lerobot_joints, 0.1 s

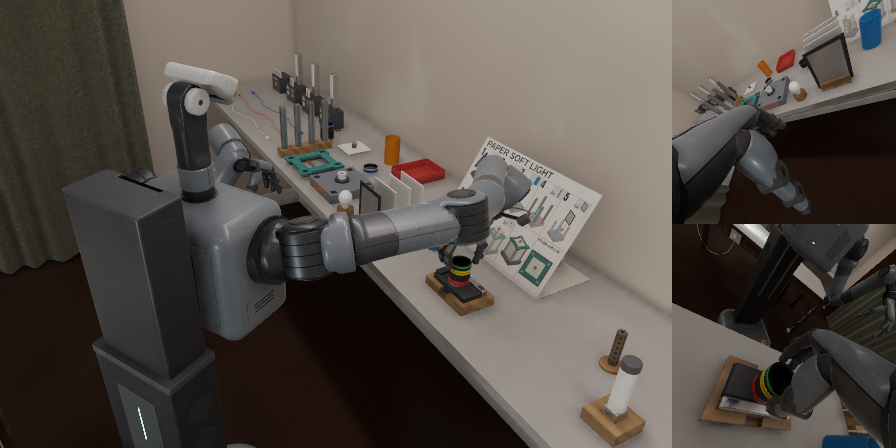R joints 80 68 -84 67 135 -98 -119, 557 -345 104, 2 3 -100, -68 73 1, 55, tips 16 11 124, 27 83 125, 6 82 124, -13 40 66. L joints 14 22 -11 143 14 -115 29, 458 207 170, 0 0 -100, -100 0 0, 96, tips 17 13 122, 29 -106 123, 6 -107 125, -18 -107 121. Torso joints 592. Base. Camera -591 -727 902, 72 47 -51, 55 -84 0
{"right_j1.pos": 80.0, "right_j2.pos": 67.5, "right_j3.pos": -84.3, "right_j4.pos": 67.4, "right_j5.pos": 135.2, "right_j6.pos": -97.8, "right_j7.pos": -119.0, "right_grip.pos": 58, "right_thumb_x.pos": 16.5, "right_thumb_y.pos": 10.8, "right_thumb_z.pos": 123.7, "right_index_x.pos": 26.8, "right_index_y.pos": 82.9, "right_index_z.pos": 124.7, "right_middle_x.pos": 5.6, "right_middle_y.pos": 82.3, "right_middle_z.pos": 124.2, "right_ring_x.pos": -13.1, "right_ring_y.pos": 40.1, "right_ring_z.pos": 66.3, "left_j1.pos": 14.2, "left_j2.pos": 21.5, "left_j3.pos": -11.3, "left_j4.pos": 143.3, "left_j5.pos": 14.0, "left_j6.pos": -115.3, "left_j7.pos": 29.0, "left_grip.pos": 100, "left_thumb_x.pos": 16.9, "left_thumb_y.pos": 12.7, "left_thumb_z.pos": 122.0, "left_index_x.pos": 29.1, "left_index_y.pos": -106.0, "left_index_z.pos": 123.5, "left_middle_x.pos": 5.6, "left_middle_y.pos": -106.9, "left_middle_z.pos": 124.6, "left_ring_x.pos": -18.0, "left_ring_y.pos": -107.0, "left_ring_z.pos": 121.0, "t1.pos": 591.6, "forward.pos": 0.0, "left.pos": 0.0, "turn_left.pos": 0.0}

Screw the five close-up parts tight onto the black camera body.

{"right_j1.pos": 81.6, "right_j2.pos": 62.1, "right_j3.pos": -85.5, "right_j4.pos": 65.5, "right_j5.pos": 127.2, "right_j6.pos": -107.1, "right_j7.pos": -136.1, "right_grip.pos": 57, "right_thumb_x.pos": 16.0, "right_thumb_y.pos": 10.3, "right_thumb_z.pos": 123.7, "right_index_x.pos": 26.7, "right_index_y.pos": 82.8, "right_index_z.pos": 124.7, "right_middle_x.pos": 5.6, "right_middle_y.pos": 82.4, "right_middle_z.pos": 124.2, "right_ring_x.pos": -13.4, "right_ring_y.pos": 40.8, "right_ring_z.pos": 65.7, "left_j1.pos": 14.3, "left_j2.pos": 21.5, "left_j3.pos": -11.4, "left_j4.pos": 143.4, "left_j5.pos": 13.9, "left_j6.pos": -115.4, "left_j7.pos": 29.1, "left_grip.pos": 100, "left_thumb_x.pos": 16.9, "left_thumb_y.pos": 12.7, "left_thumb_z.pos": 122.0, "left_index_x.pos": 29.1, "left_index_y.pos": -106.0, "left_index_z.pos": 123.5, "left_middle_x.pos": 5.6, "left_middle_y.pos": -106.9, "left_middle_z.pos": 124.6, "left_ring_x.pos": -18.0, "left_ring_y.pos": -107.0, "left_ring_z.pos": 121.0, "t1.pos": 591.8, "forward.pos": 0.0, "left.pos": 0.0, "turn_left.pos": 0.0}
